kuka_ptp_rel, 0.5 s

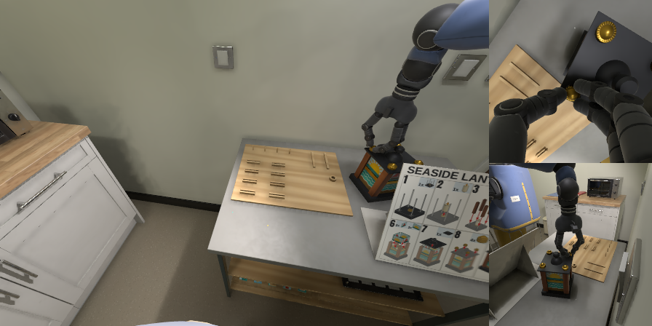R joints 123 34 -124 97 -73 25 -81, 811 -252 191, 0 1 -100, -65 -76 0, 9, tips 0 -17 176, 15 14 177, -15 15 177. Torso joints 589. Base. Camera 135 21 611, 70 24 -68, 32 -95 0

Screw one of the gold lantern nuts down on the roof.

PTP_REL {A1 -2.95, A2 1.45, A3 4.95, A4 -0.56, A5 -3.97, A6 -2.35, A7 51.84}
GRIP(0.0)
SET_thumb({thumb_x 0.0, thumb_y -1.3, thumb_z 0.6})
